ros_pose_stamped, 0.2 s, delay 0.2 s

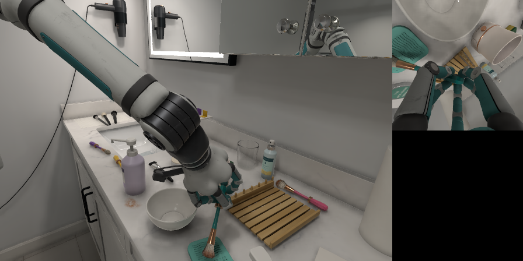R 248 -676 115, 55 -25 -80, 57 -58 58, 23, tips 0 -23 145, 14 -4 146, 11 16 143, -9 12 146, -20 -4 145. Base. Camera -173 -737 415, 90 27 -34, 29 -96 2
pose: {position: {x: 0.2480, y: -0.6757, z: 0.1149}, orientation: {x: 0.865, y: 0.388, z: 0.208, w: 0.240}}
gripper: {position: 0.0229}
thumb: {thumb_x: 0.0000, thumb_y: -0.0229, thumb_z: 0.1449}
index: {index_x: 0.0144, index_y: -0.0041, index_z: 0.1460}
middle: {middle_x: 0.0114, middle_y: 0.0163, middle_z: 0.1434}
ring: {ring_x: -0.0094, ring_y: 0.0125, ring_z: 0.1458}
little: {little_x: -0.0204, little_y: -0.0040, little_z: 0.1449}
base: {forward: 0.0000, left: 0.0000, turn_left: 0.000}

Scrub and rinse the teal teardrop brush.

pose: {position: {x: 0.2522, y: -0.6759, z: 0.0986}, orientation: {x: 0.865, y: 0.388, z: 0.208, w: 0.240}}
gripper: {position: 0.0076}
thumb: {thumb_x: -0.0010, thumb_y: -0.0140, thumb_z: 0.1403}
index: {index_x: 0.0014, index_y: 0.0039, index_z: 0.1370}
middle: {middle_x: 0.0071, middle_y: 0.0110, middle_z: 0.1401}
ring: {ring_x: 0.0027, ring_y: 0.0044, ring_z: 0.1378}
little: {little_x: -0.0061, little_y: -0.0121, little_z: 0.1389}
